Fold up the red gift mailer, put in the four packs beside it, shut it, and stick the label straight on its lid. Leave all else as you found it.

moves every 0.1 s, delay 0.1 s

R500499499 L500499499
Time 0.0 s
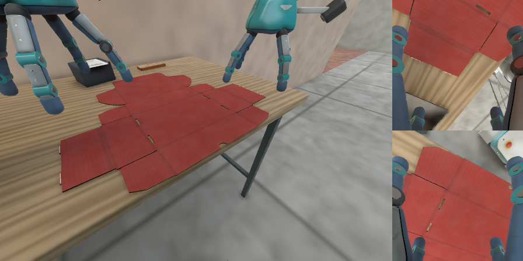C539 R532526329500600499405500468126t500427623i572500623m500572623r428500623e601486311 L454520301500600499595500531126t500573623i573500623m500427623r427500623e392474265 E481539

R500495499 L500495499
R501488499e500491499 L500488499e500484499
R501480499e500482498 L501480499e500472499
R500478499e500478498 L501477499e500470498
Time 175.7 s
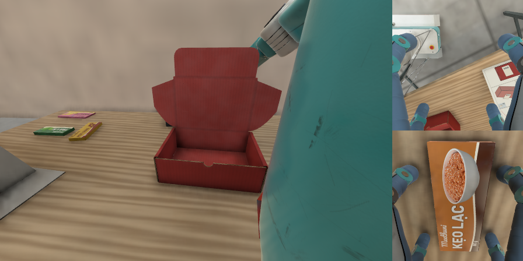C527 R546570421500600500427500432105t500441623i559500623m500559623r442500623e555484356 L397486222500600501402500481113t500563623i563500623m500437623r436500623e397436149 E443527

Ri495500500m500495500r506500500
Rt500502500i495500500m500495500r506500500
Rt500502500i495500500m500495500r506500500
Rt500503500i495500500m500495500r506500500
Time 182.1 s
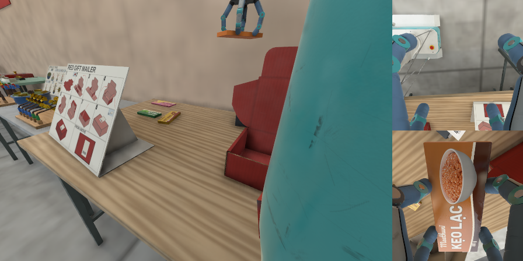C527 R535483387500600500463500407075t500457623i544500623m500545623r457500623e586447339 L397486221500600501402500481113t500563623i563500623m500437623r436500623e397436148 E443527

B496518545
R501499500 B496519533
B497520522
L501498500
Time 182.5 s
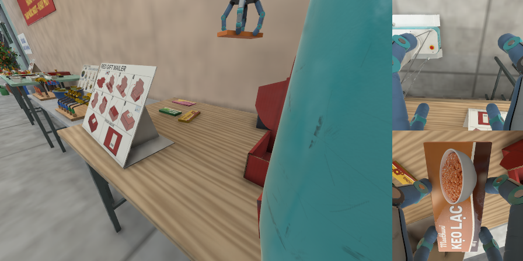C527 R535483387500600500463500407075t500457623i544500623m500545623r457500623e587447339 L397486221500600501402500481113t500563623i563500623m500437623r436500623e397436148 E443527

R502498499 L501498500
hold
L501499500
R501499499500501500500
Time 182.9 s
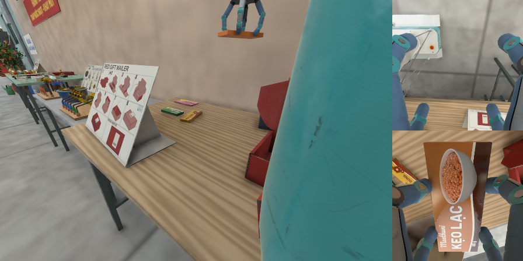C527 R535483387500600500463500407075t500457623i544500623m500545623r457500623e587447339 L397486222500600501402500481113t500563623i563500623m500437623r436500623e397436149 E443527

hold
hold
hold
hold
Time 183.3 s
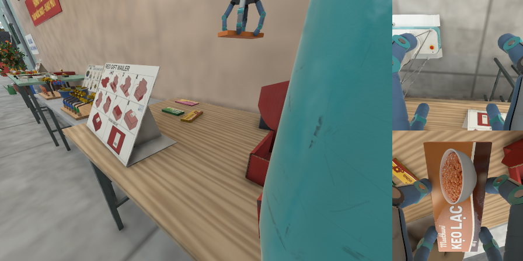C527 R535483387500600500462500407075t500457623i544500623m500545623r457500623e587447339 L397486222500600501402500481113t500563623i563500623m500437623r436500623e397436149 E443527

hold
B501500500
B507500500
B516500499
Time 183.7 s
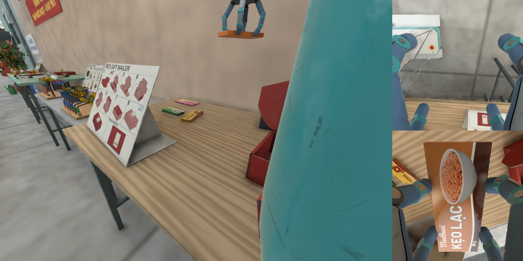C527 R536483387500600500462500407075t500457623i544500623m500545623r457500623e586447339 L397486222499600501402500481113t500563623i563500623m500437623r436500623e397436149 E443527

B524500495
B531499491
B538499490
B544498490
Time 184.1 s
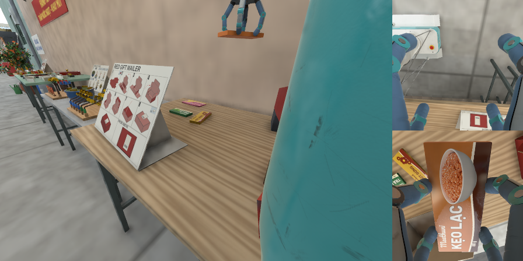C527 R535483387500600500462500407075t500457623i544500623m500545623r457500623e587447339 L397486222499600501402500481113t500563623i563500623m500437623r436500623e397436149 E443527

B551498490
B557498493
B561498494
B565497495
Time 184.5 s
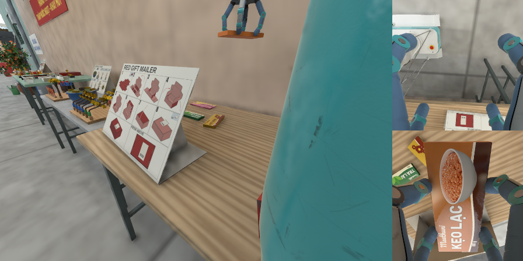C527 R535483387500600500462500407075t500457623i544500623m500545623r457500623e587447339 L397486222500600501402500481113t500563623i563500623m500437623r436500623e397436149 E443527

B569497497
B571497501
B572497503
B572497504
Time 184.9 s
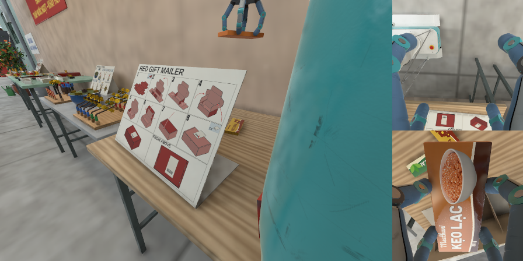C527 R535483387500600500462500407075t500457623i544500623m500545623r457500623e587447339 L397486222500600501402500481113t500563623i563500623m500437623r436500623e397436149 E443527

B571498505
B569498506
B566498506
B563499506
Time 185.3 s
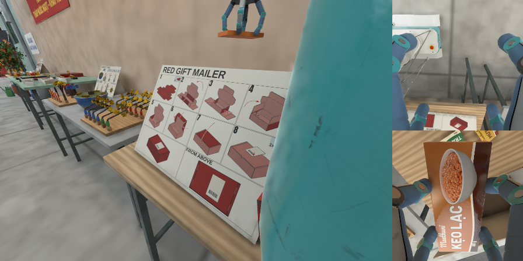C527 R535483387500600500462500407075t500457623i544500623m500545623r457500623e590447337 L397486222500600501402500481113t500563623i563500623m500437623r436500623e400436147 E443527

B558499506
B553499506
B547499507
B540499507
